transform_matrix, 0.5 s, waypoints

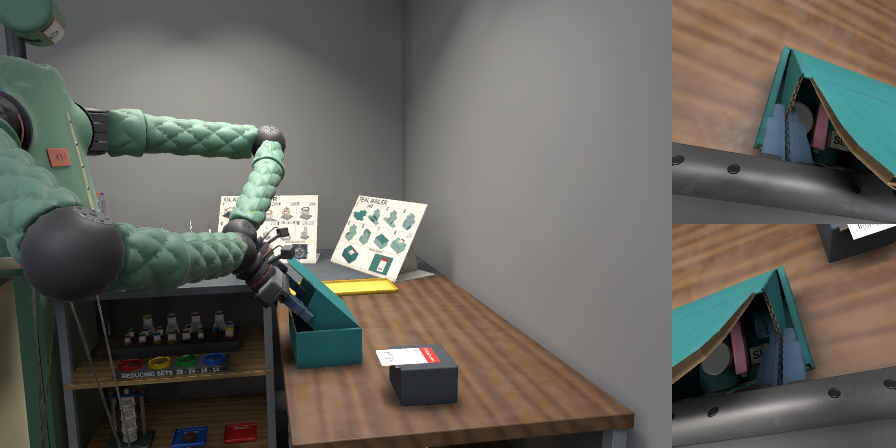R 703 -96 120, 70 12 -70, 9 -99 -7, 2. L 674 94 121, 70 12 -71, 24 -97 8, 2. Base. Camera 791 -1261 503, -2 99 -15, 100 1 -2
right matrix: 0.708 0.094 0.700 0.703 0.016 -0.993 0.117 -0.096 0.706 -0.072 -0.705 0.120; gripper: 0.002
left matrix: 0.675 0.242 0.697 0.674 0.226 -0.967 0.116 0.094 0.702 0.079 -0.708 0.121; gripper: 0.002
base: 0.000 0.000 0.000

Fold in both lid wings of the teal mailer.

right matrix: 0.761 0.112 0.639 0.707 0.050 -0.992 0.113 -0.097 0.647 -0.054 -0.761 0.128; gripper: 0.000
left matrix: 0.740 0.221 0.636 0.677 0.198 -0.974 0.108 0.095 0.643 0.046 -0.764 0.128; gripper: 0.000
